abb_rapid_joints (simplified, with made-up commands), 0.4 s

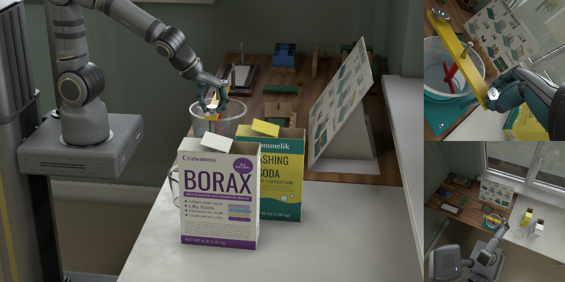R joints 13 -12 3 132 32 31 -49, 418 -2 175, -1 -1 -100, 96 28 -2, 21, tips 11 23 104, 18 57 105, 3 57 105. Torso joints 486. Base. Camera 682 -1574 821, -15 89 -42, 99 16 -1
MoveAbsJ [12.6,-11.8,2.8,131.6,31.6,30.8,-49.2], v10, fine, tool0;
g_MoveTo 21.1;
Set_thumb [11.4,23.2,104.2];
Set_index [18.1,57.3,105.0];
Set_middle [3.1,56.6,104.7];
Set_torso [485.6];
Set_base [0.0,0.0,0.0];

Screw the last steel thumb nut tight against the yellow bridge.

MoveAbsJ [56.4,-23.3,57.9,130.8,-4.3,32.1,41.5], v600, fine, tool0;
g_MoveTo 6.4;
Set_thumb [16.5,42.2,97.2];
Set_index [17.3,44.5,101.5];
Set_middle [3.3,51.4,103.0];
Set_base [0.0,0.1,0.0];
